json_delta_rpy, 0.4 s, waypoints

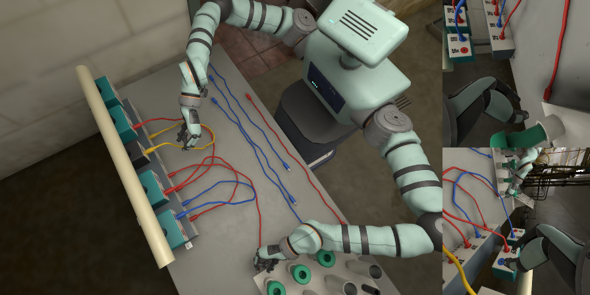R 683 -36 261, 69 7 -72, 0 100 10, 12, tips 13 22 105, 13 56 105, 6 37 62. L 647 397 81, 46 55 -69, -76 64 1, 12, tips 12 -22 105, 13 -57 106, 5 -37 62. Base. Camera 694 240 912, -15 -30 -94, -87 50 -2

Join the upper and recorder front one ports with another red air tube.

{"right": {"position": {"x": 0.3, "y": 0.1, "z": 0.3}, "thumb": {"thumb_x": 0.1, "thumb_y": -0.3, "thumb_z": 0.1}, "index": {"index_x": -0.1, "index_y": 0.3, "index_z": 0.4}, "middle": {"middle_x": -0.1, "middle_y": 0.2, "middle_z": -0.3}}, "left": {"position": {"x": 6.1, "y": -4.9, "z": -66.7}, "rotation": {"roll": -0.4, "pitch": 0.0, "yaw": -1.5}, "grip": 0.16, "thumb": {"thumb_x": 0.0, "thumb_y": -2.0, "thumb_z": 0.0}, "index": {"index_x": -0.1, "index_y": 1.5, "index_z": 0.0}, "middle": {"middle_x": 0.0, "middle_y": 0.0, "middle_z": 0.1}}, "base": {"forward": 0.2, "left": 0.0, "turn_left": 0.0}}
